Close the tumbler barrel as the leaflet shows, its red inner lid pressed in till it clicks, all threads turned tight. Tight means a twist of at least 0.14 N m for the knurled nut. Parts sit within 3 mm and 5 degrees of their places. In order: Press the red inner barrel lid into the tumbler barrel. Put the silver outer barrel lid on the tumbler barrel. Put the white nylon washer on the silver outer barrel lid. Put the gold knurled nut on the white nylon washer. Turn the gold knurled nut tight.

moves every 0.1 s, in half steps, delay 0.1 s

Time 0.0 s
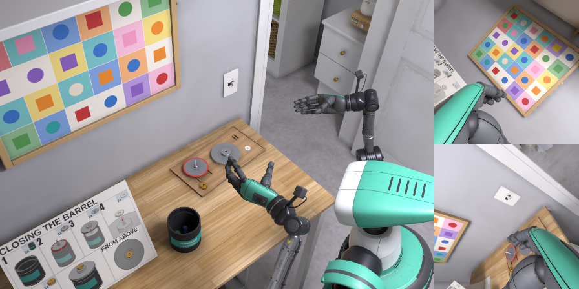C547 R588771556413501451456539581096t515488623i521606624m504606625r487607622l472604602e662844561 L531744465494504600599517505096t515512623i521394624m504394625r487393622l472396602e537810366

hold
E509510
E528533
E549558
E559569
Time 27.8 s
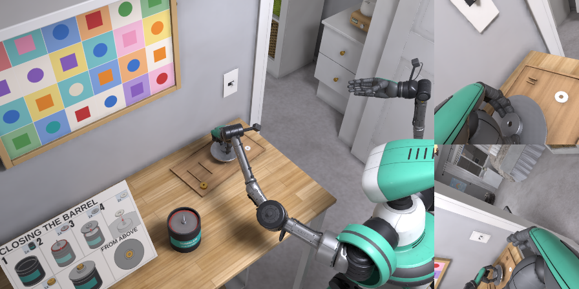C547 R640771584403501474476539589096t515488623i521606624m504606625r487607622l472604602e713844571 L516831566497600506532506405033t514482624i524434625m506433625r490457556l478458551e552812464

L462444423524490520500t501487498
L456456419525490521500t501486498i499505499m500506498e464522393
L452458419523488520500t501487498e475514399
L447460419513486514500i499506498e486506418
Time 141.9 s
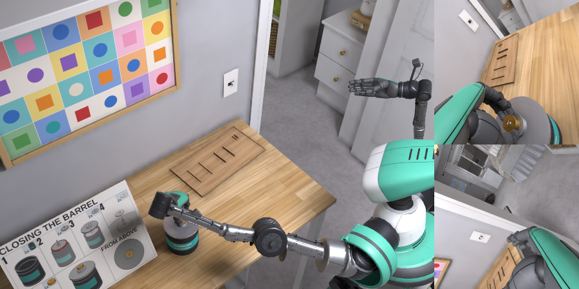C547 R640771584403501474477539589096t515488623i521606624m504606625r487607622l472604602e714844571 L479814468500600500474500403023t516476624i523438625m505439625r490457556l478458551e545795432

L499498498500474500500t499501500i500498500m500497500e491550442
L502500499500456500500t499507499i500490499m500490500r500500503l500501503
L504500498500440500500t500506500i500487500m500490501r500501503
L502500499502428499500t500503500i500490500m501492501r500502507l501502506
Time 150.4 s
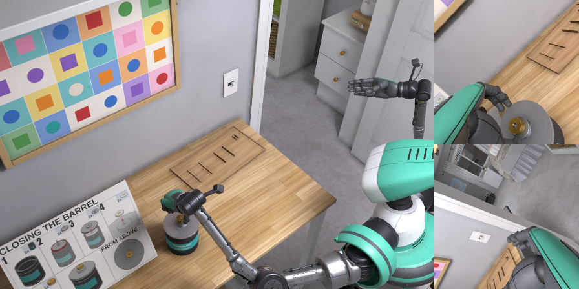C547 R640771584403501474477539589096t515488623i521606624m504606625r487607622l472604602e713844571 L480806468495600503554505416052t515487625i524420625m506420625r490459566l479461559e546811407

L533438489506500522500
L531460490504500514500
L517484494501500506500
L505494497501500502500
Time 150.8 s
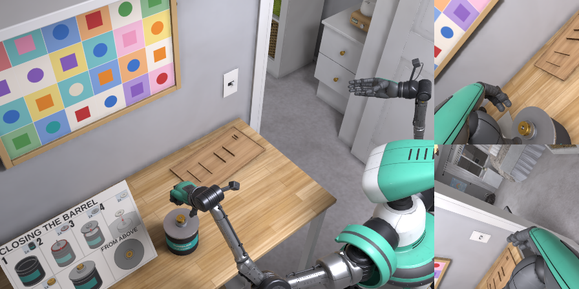C547 R640771584403501474476539589096t515488623i521606624m504606625r487607622l472604602e713844571 L485796466483598505553514416052t515487625i524420625m506420625r490459566l479461559e548810402

L500500500
hold
hold
hold
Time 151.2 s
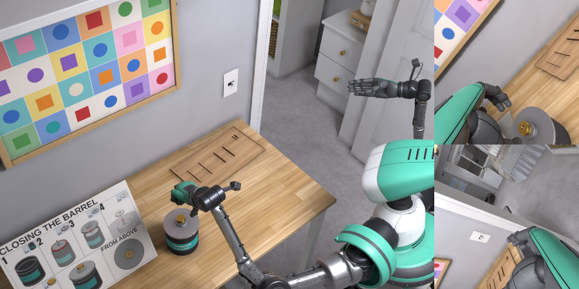C547 R640771584403501474477539589096t515488623i521606624m504606625r487607622l472604602e713844571 L485796466483598506553514416052t515487625i524420625m506420625r490459566l479461559e548810402

hold
hold
hold
hold
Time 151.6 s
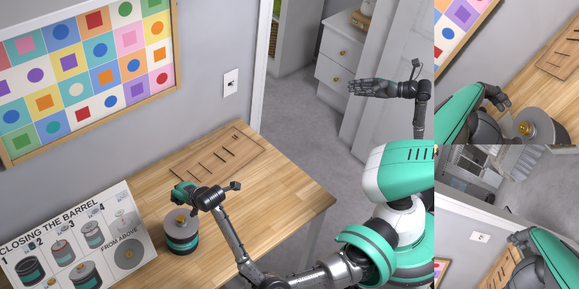C547 R640771584403501474477539589096t515488623i521606624m504606625r487607622l472604602e713844571 L485796466483598506553514416052t515487625i524420625m506420625r490459566l479461559e548810402

hold
hold
hold
hold
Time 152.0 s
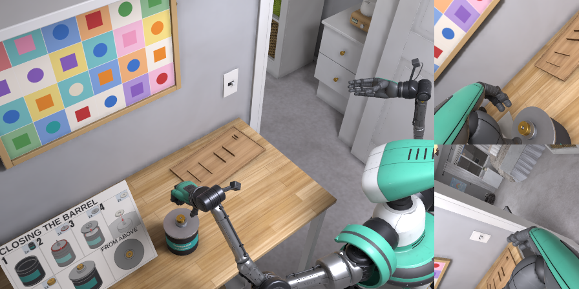C547 R640771584403501474477539589096t515488623i521606624m504606625r487607622l472604602e713844571 L485796466483598506553514416052t515487625i524420625m506420625r490459566l479461559e548810402

done
